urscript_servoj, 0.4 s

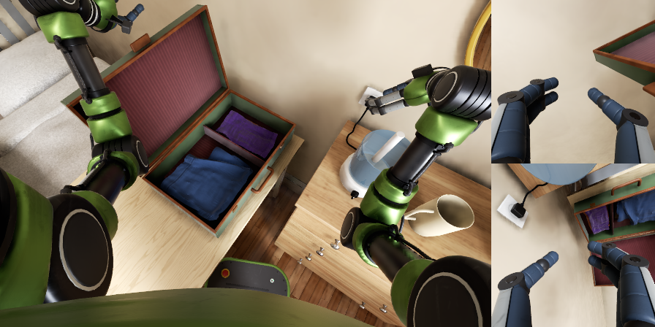R joints 14 22 135 2 -101 -135, 572 -273 483, 46 37 -81, -70 71 -7, 42, tips 0 -30 145, 12 29 146, -12 29 146. L joints 27 41 104 23 -106 -45, 732 387 593, 91 -38 -17, -3 35 -94, 42, tips 0 30 146, 12 -29 147, -12 -29 147. Torso joints 752. Base. Head 8 62. Camera 99 10 938, 46 7 -88, 14 -99 0
servoj([0.2487, 0.3857, 2.3484, 0.0297, -1.7710, -2.3607]) # right
rq_move(170) # right
set_thumb([0.000, -0.030, 0.145]) # right
set_index([0.012, 0.029, 0.146]) # right
set_middle([-0.012, 0.029, 0.146]) # right
servoj([0.4689, 0.7208, 1.8225, 0.3951, -1.8506, -0.7843]) # left
rq_move(170) # left
set_thumb([0.000, 0.030, 0.146]) # left
set_index([0.012, -0.029, 0.147]) # left
set_middle([-0.012, -0.029, 0.147]) # left
set_torso([0.752])
set_base([0.000, 0.000, 0.0000])
set_head([0.1413, 1.0829])

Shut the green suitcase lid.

rq_move(169) # right
set_thumb([0.000, -0.030, 0.146]) # right
set_index([0.012, 0.029, 0.147]) # right
set_middle([-0.012, 0.029, 0.147]) # right
servoj([0.5377, 0.7603, 1.7508, 0.3953, -1.8441, -1.1874]) # left
set_thumb([0.000, 0.030, 0.145]) # left
